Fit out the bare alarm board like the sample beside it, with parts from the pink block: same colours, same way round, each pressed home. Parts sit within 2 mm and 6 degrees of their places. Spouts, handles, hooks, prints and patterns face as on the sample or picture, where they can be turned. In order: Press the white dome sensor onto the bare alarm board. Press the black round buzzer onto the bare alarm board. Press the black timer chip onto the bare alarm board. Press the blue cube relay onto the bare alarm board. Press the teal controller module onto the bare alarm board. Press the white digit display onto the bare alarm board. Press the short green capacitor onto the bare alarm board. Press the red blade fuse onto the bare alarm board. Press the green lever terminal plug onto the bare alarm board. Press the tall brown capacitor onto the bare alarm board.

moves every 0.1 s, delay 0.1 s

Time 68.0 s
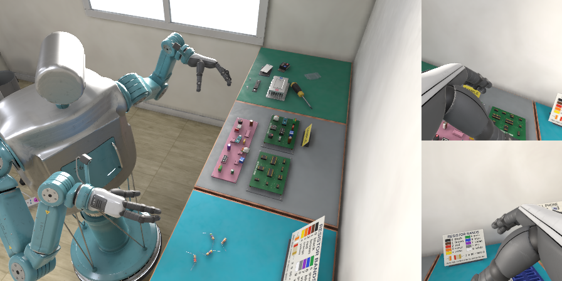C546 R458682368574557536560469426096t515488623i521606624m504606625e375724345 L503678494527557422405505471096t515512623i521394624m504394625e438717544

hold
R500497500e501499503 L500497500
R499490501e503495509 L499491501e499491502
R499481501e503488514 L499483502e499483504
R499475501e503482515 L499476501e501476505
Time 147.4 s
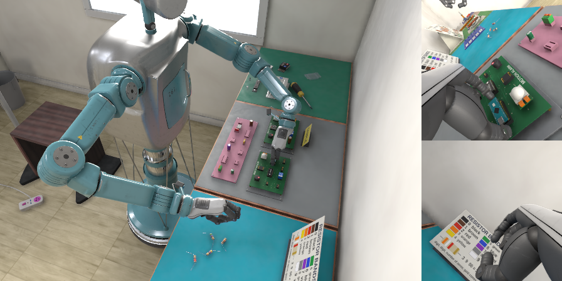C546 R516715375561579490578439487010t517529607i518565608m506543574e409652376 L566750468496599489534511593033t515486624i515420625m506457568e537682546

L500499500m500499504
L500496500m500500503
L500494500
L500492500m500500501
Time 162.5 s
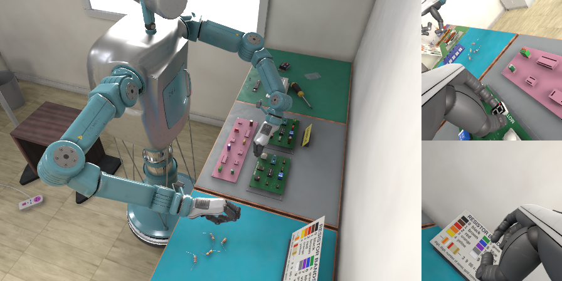C546 R516716375561579490578439487010t517529607i518565608m506543574e409652376 L549741464498600498546502589007t516469624i516440625m507455562e541671550

L505518481499486499500
L503517492499494499500
L501512497500498499500
L500506500
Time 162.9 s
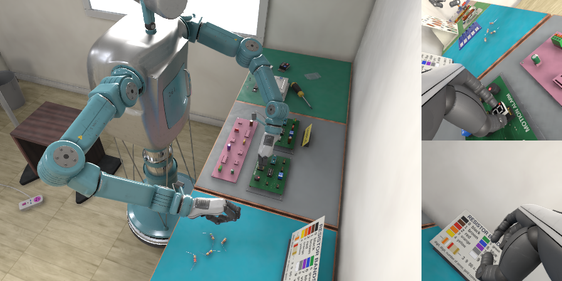C546 R516715375561579490578439487010t517529607i518565608m506543574e409652376 L551747457499600498529502596007t516469624i516440625m507455562e539674543

hold
hold
hold
L500500500500501500500t501485495i502514495
L500501500500504500500
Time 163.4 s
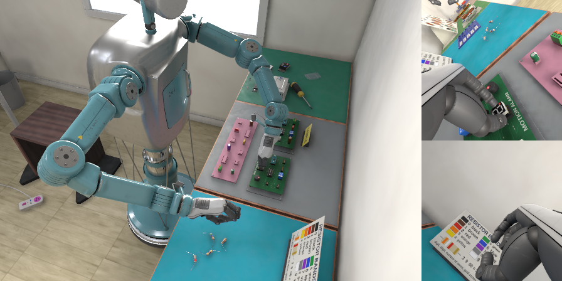C546 R516715375561579490578439487010t517529607i518565608m506543574e409652376 L551748457500600498528502596007t516469624i516440625m507455562e539675543

L499503500500505500500
L499504499500504500500
L500503500
L500504501
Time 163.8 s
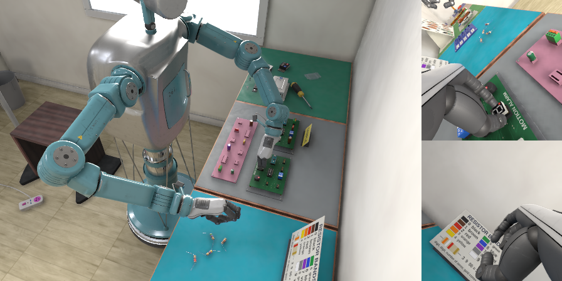C546 R516715375561579490578439487010t517529607i518565608m506543574e409652376 L551749457500600498534502594006t516469624i516440625m507455562e538677541

hold
hold
Lt502484495i503517494
Lt503473489i505527488m500501501
L501503501t504464483i507535481
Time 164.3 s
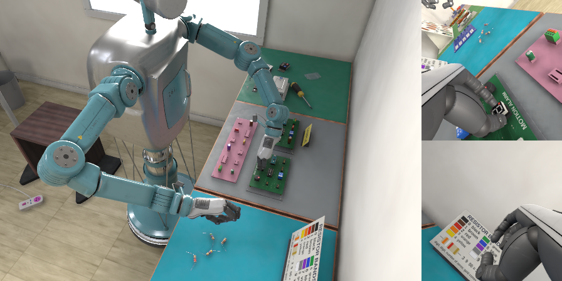C546 R516715375561579490578439487010t517529607i518565608m506543574e409652376 L551750457500600498534502594006t516468624i516440625m507455562e537677541

L501505501i507535480
L501507502t504464482i507536480
L501509502
L501510503m500499499
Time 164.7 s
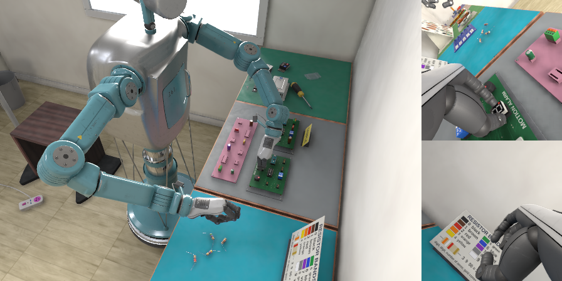C546 R516715375561579490578438487010t517529607i518565608m506543574e409652376 L551750457500600498534502594004t516467623i516441625m507456563e537677541

L501511503
L501513503
L501514503
hold
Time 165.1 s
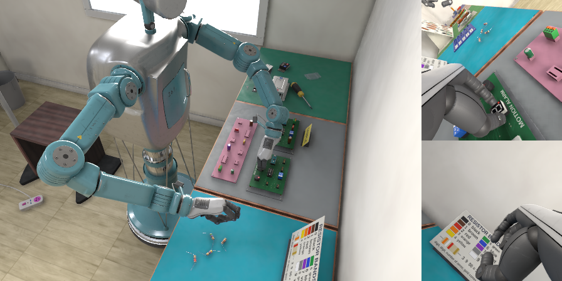C546 R516715375561579490578438487010t517529607i518565608m506543574e409652376 L551751457499600497534503594005t516467623i516440625m507455562e537678541

L501511503
L501508503
L501506502
L501504501e500497499
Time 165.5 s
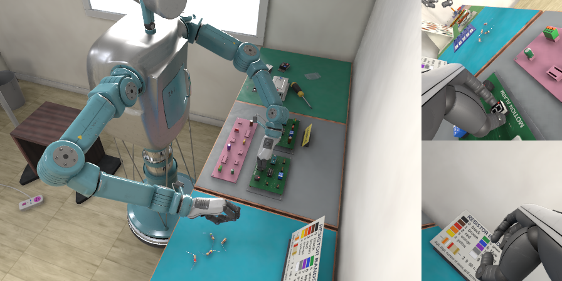C546 R516716375561579490578438487010t517529607i518565608m506543574e409652376 L551751457499600497534503594005t516467623i516440625m507455562e537678541

L500503501
hold
hold
L500500500500500500500
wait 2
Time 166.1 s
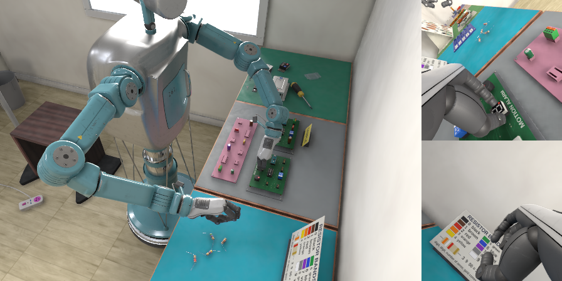C546 R516715375561579490578438487010t517529607i518565608m506543574e409652376 L551751457500600497534503594005t516467623i516440625m507455562e537677541

hold
Lt503469486i506532483
L501502500t501487496i502514495
L501503501t500501500i500499500
L501503501501500499500t500501500
Lt500501500i500499500
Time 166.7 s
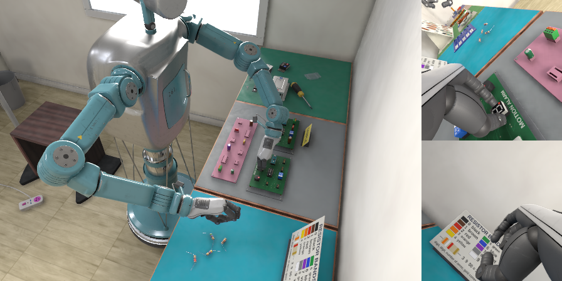C546 R516715375561579490578438487010t517529607i518565608m506543574e409652376 L551751457499600497534503594007t516469624i516439625m507455562e537677541

L500503501t500502500i500499500
Lt500504500i500497500
Li500497500
Li500497500
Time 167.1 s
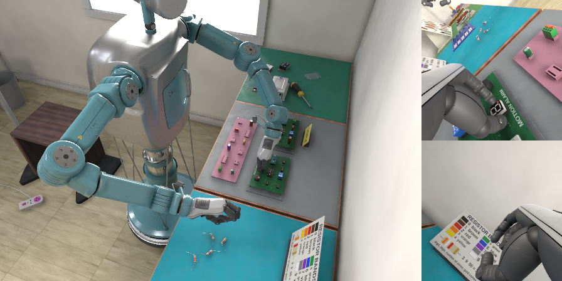C546 R516716375561579490578439487010t517529607i518565608m506543574e409652376 L551752457500600498534502594011t516471624i516436626m507455562e537677541

L500499500
Li500498500
L500498500m500501502
L500497500i499500500m500502506
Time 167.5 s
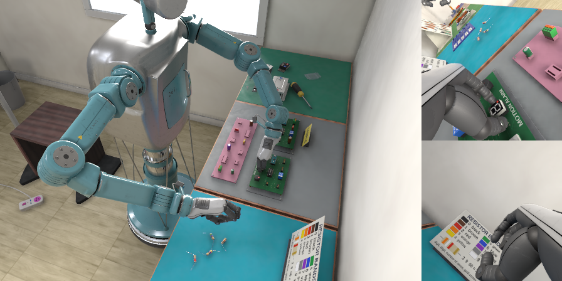C546 R516715375561579490578439487010t517529607i518565608m506543574e409652376 L551752457500600498534502594014t516473624i516434626m507455562e537677541

L500495500t500500501m500502507
L500493500i500501500m499501507
L500487500m499501504
L498482499m500500502
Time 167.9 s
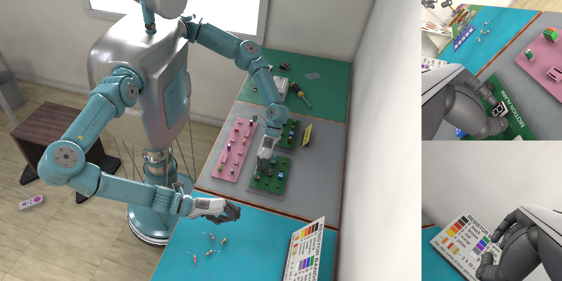C546 R516715375561579490578439487010t517529607i518565608m506543574e409652376 L551750458500600498534502594013t516473624i515433626m507457570e538676542

L491485498m500500502
L482492497
L469498496499499501500m500500502e504490504
L458500494m500499502e503487501
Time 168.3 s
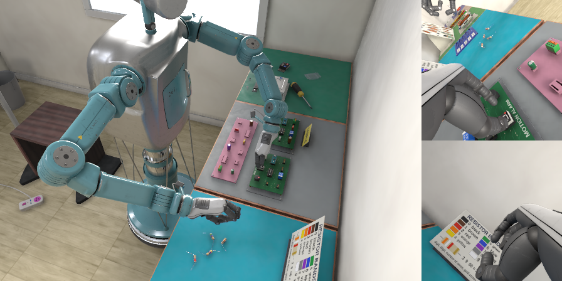C546 R516715375561579490578439487010t517529607i518565608m506543574e409652376 L548744457500600498534502594013t516473625i516434626m506457572e540672544

L452501494499499501500e502485496
L453501493499500501500e500485490
L463505495499500501500e499490489
L475509497e498497490
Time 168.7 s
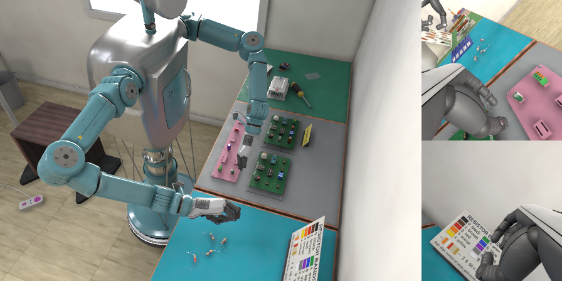C546 R516715375561579490578438487010t517529607i518565608m506543574e409652376 L529744454500600496533504594013t516473625i516434626m506457574e541666542

L487510499e498502494
L495508499e498503497
hold
L500502500
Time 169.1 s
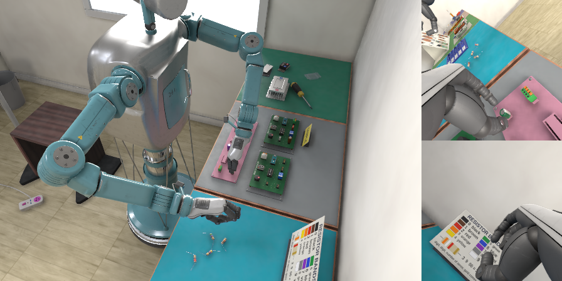C546 R516715375561579490578439487010t517529607i518565608m506543574e409652376 L522748453499600496533504594013t516473625i516434626m506457574e540666539

hold
hold
hold
L500501500
L500503500499500501500
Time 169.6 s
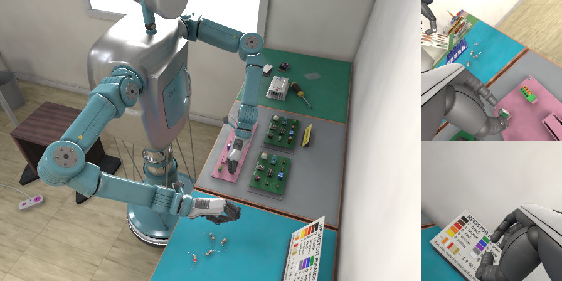C546 R516715375561579490578439487010t517529607i518565608m506543574e409652376 L522748453499600496533504594013t516473625i516434626m506457574e540666539

L500505500
L500505500499500501500
L499505499
L499506499
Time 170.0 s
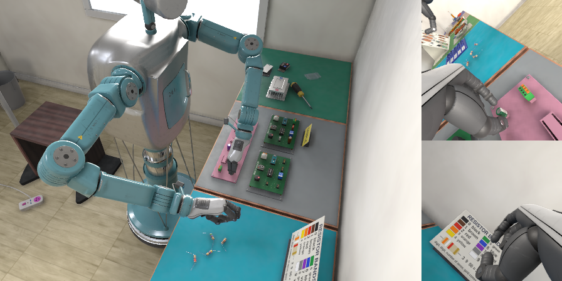C546 R516715375561579490578439487010t517529607i518565608m506543574e409652376 L522750453498600495533506594013t516473625i516434626m506457574e540668539

L500505500
hold
hold
hold
Lt500495500i500505500
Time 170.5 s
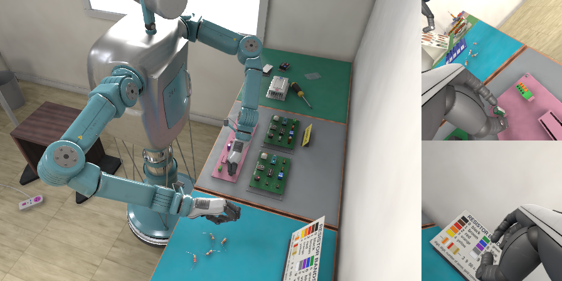C546 R516715375561579490578439487010t517529607i518565608m506543574e409652376 L522752453498600495533506594013t516473625i516434626m506457574e539670539

hold
Lt499495500i500506500
Lt499495500i500506500
Lt500495500i501506500
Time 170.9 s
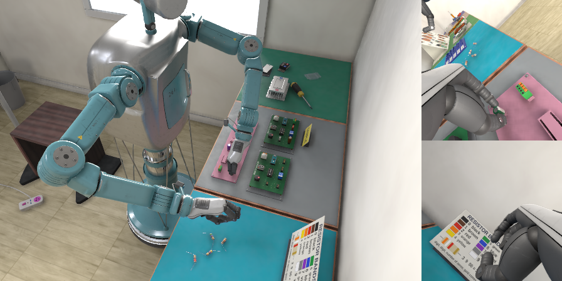C546 R516715375561579490578439487010t517529607i518565608m506543574e409652376 L522752453498600495533506594005t515468625i516439626m506457574e539670539

Lt500495500i501506500
Lt501496498i501505498
Lt501491497i501509496m500500497
L500501500t501487495i502513494
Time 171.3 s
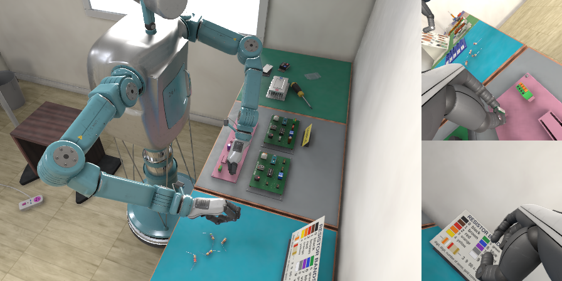C546 R516715375561579490578439487010t517529607i518565608m506543574e409652376 L522752453498600495533506594002t515466625i516443626m506456574e539670539

Lm500500497
Lt501487496m500500497
Lm500500497
Lm500500497
hold
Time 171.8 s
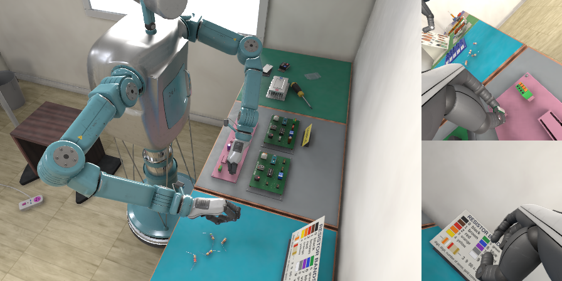C546 R516716375561579490578439487010t517529607i518565608m506543574e409652376 L522752453498600495533506594001t515465624i516443625m506456569e539670539

Lm500500497
hold
L500499500
L500497500i502512496m500500497
L500494500
L500492500
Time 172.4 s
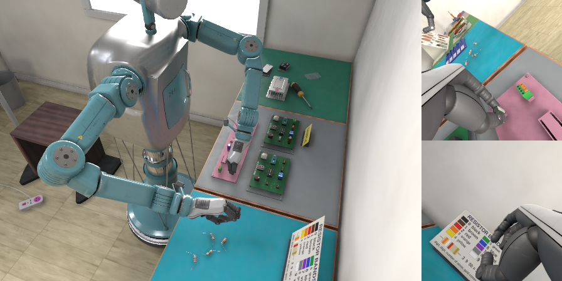C546 R516716375561579490578439487010t517529607i518565608m506543574e409652376 L522751453498600495533506594001t515465624i516443625m507456565e539669540

L500485500m500499498
L500478500
L503479499500497500500
L506485497500492500500e502487501
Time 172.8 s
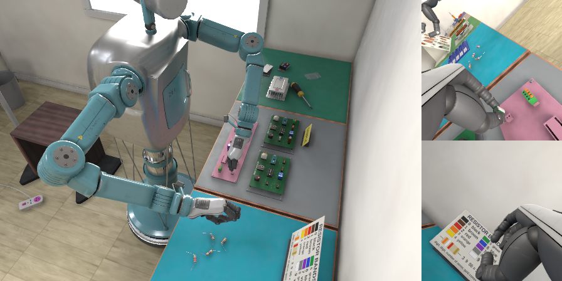C546 R516716375561579490578439487010t517529607i518565608m506543574e409652376 L522745453498600495533506594001t515465624i516443625m507455563e540665540

L512492495501484500500e501496502
L517498493501476500500e500504502
L522500490501468500500e499514502
L526500487500462500500e496522501
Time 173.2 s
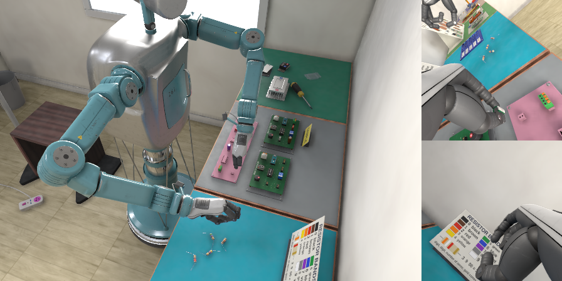C546 R516716375561579490578439487010t517529607i518565608m506543574e409652376 L527741451499600495512505599001t515465624i516443625m507455562e541663541

L529499486499459500500e493524496
L530499486499459500500e491520488
L530500486500459500500
L529501486501459500500
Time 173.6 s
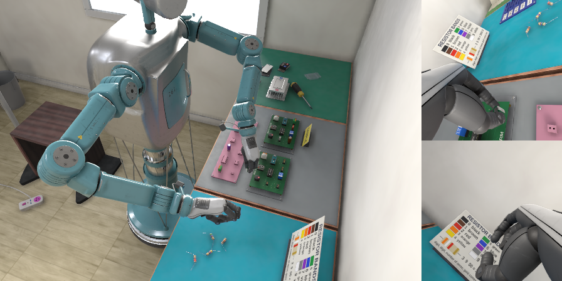C546 R516715375561579490578439487010t517529607i518565608m506543574e409652376 L538741446501600495458505591001t515465624i516443625m507455562e539671539

L528500487500460500500
L527499487500461499500e474521469
L522501490500467500500e473521470
L516505493501475500500
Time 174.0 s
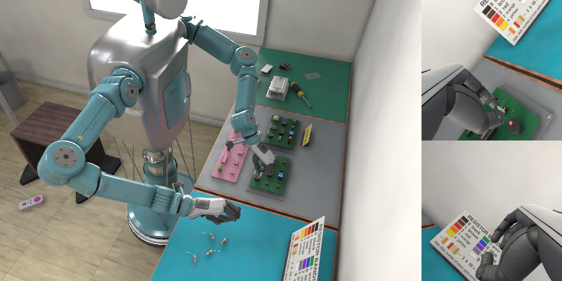C546 R516715375561579490578439487010t517529607i518565608m506543574e409652376 L551741440503600496416504554001t515465624i516443625m507455562e531678528

L510509496501485500500
L504513498
L501513500500498499500
L499510499
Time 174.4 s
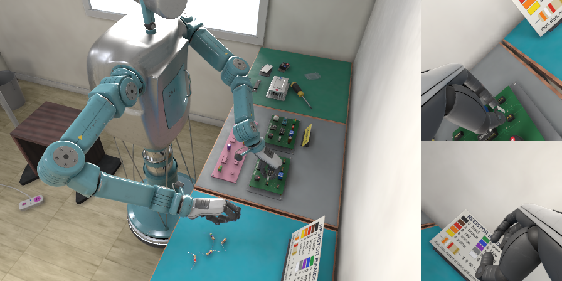C546 R516716375561579490578439487010t517529607i518565608m506543574e409652376 L555745439503600498405503531001t515465624i516443625m507455562e523682519

L499506499
L500502500
hold
hold
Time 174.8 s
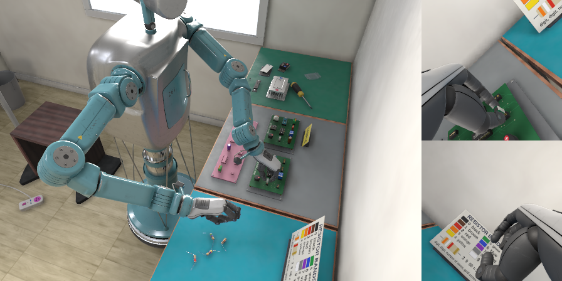C546 R516716375561579490578439487010t517529607i518565608m506543574e409652376 L555747438503600498405504531001t515465624i516443625m507455562e522683519

L500500500
hold
L500502501499501500500
L500503501
L500504501
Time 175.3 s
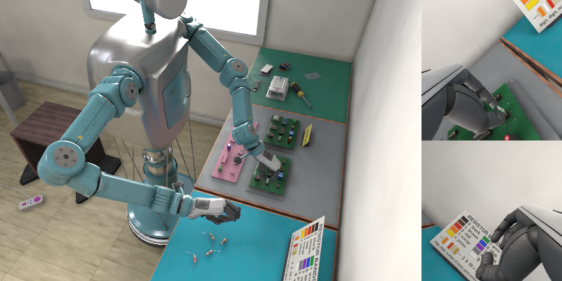C546 R516716375561579490578439487010t517529607i518565608m506543574e409652376 L555747439504600497405504531001t515465624i516443625m507455562e523683519

L499504500500500499500
L499504500
L499504500
L500504500
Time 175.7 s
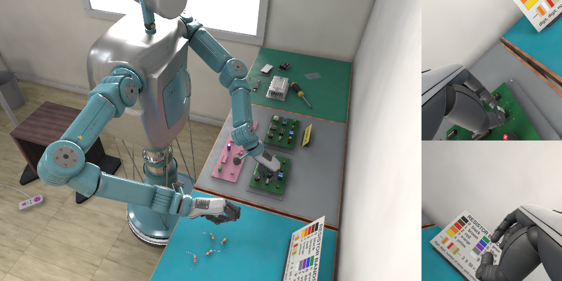C546 R516715375561579490578439487010t517529607i518565608m506543574e409652376 L555748439505600497405505532001t515465624i516443625m507455562e522684519

hold
hold
Lt503482493i503517493m500500501
Lt505471487i506528486m500500502
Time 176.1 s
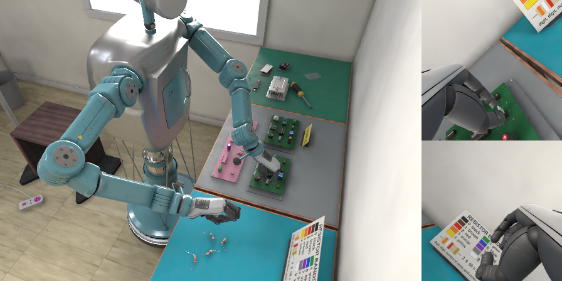C546 R516715375561579490578439487010t517529607i518565608m506543574e409652376 L555748439505600497405505532001t515465624i516443625m507455562e522684519

L500504501t506464481i508535479m500500501
L499506501i508536479
L499508501m500500499
L498509501
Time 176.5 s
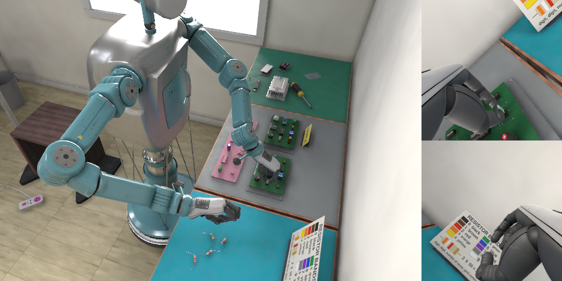C546 R516715375561579490578438487010t517529607i518565608m506543574e409652376 L555749439505600497405506532000t515463623i516443625m507455564e522684519

L498511502
L498513502
L497515503
L497515502
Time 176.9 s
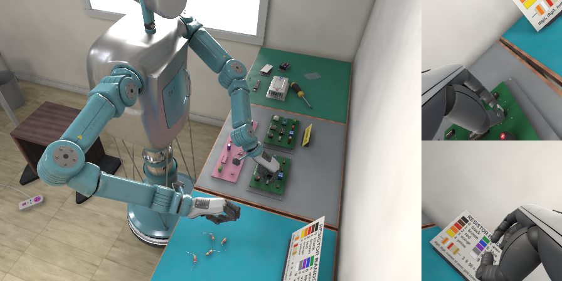C546 R516715375561579490578438488010t517529607i518565608m506543574e409652376 L555749439506600496405506532000t515462623i516443625m507455563e522685519

L498513502
L501500500501500501500
hold
hold
